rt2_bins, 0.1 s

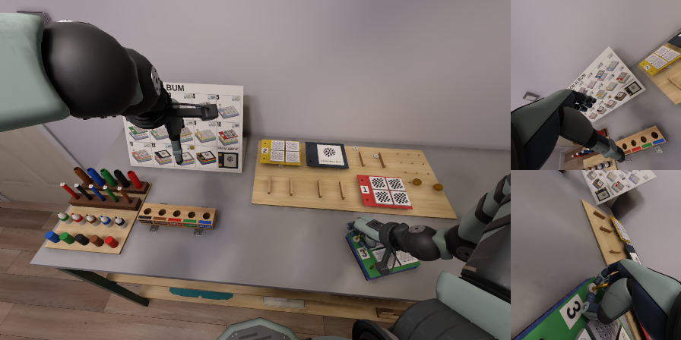R 322 -355 825, 0 0 -100, 96 26 0, 9, tips 14 23 90, 16 52 92, 5 37 55, -8 32 50. L 476 60 1152, 0 0 -100, -100 0 0, 81, tips 13 10 103, 18 -89 104, 3 -89 105, -11 -90 102. Base. Camera 128 -18 1458, 62 -13 -77, -21 -98 0

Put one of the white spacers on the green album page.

0 128 128 128 128 128 128 200 128 128 128 128 130 127 128 128 130 128 129 130 128 128 128 128 128 128 0 128 128 128 128 128 128 128 128 128 128 128 128 128 128 128
